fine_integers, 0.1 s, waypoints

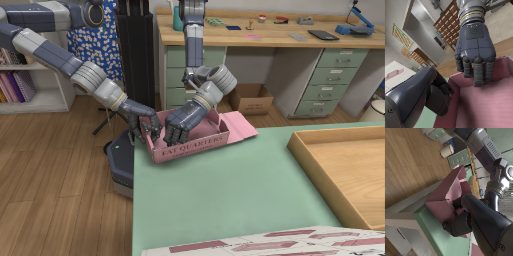R 525 -118 831, 47 6 -88, -4 100 5, 14, tips 15 33 124, 23 62 126, 6 61 125, -10 39 67, -21 39 60. L 599 -73 860, 13 -33 -93, -33 87 -36, 0, tips 21 -43 80, 18 -44 123, 6 -44 74, -10 -40 66, -22 -38 60. Base. Camera 1032 -237 1310, -68 36 -64, 41 91 8
52500,-11842,83099,-410,26482,757,1397,1496,3264,12431,2348,6181,12557,631,6142,12522,-1011,3949,6737,-2105,3944,5955,59886,-7326,86032,-5497,29745,-5478,0,2091,-4333,8048,1832,-4381,12311,575,-4358,7405,-987,-4018,6579,-2223,-3845,5977,0,0,0

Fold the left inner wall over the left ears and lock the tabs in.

52603,-11937,82555,-383,26595,748,1235,1506,3367,12340,2353,6201,12562,635,6161,12530,-911,3948,7039,-2137,3935,5962,59947,-7367,85980,-5530,29723,-5510,0,2120,-4404,8007,1819,-4503,12339,574,-4357,7396,-970,-4020,6609,-2221,-3846,5969,0,-7,-4
